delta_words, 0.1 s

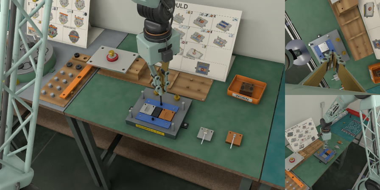R 0 758 767, 0 100 0, 86 0 51, 3. Base. Camera 1672, -7 72 70, 100 9 0

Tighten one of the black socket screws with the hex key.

R right 1 away 1 ccw 21 close 3 B500500500
